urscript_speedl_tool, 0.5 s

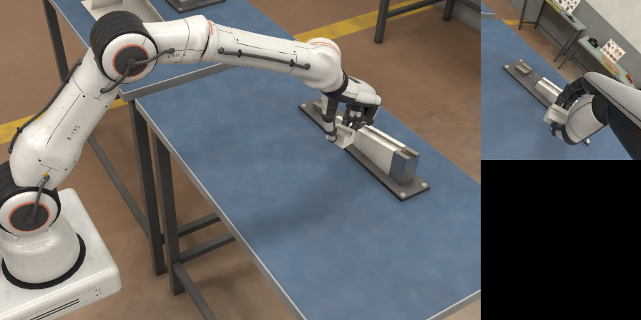R 243 940 1187, -1 100 0, 76 1 65, 34, tips 21 39 176, 34 94 178, 9 94 178, -14 61 80, -31 59 72. Base. Camera 1050, 0 66 75, 100 0 0

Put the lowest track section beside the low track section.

speedl(in_tool([0.175, 0.161, 0.013, 0.01, 0.01, 0.23]), a=5)
rq_move(219)
set_thumb([0.000, 0.000, 0.000])
set_index([0.000, 0.000, 0.000])
set_middle([0.000, 0.000, 0.000])
set_ring([0.000, 0.000, 0.000])
set_little([0.000, 0.000, 0.000])
set_base([0.000, 0.000, 0.000])
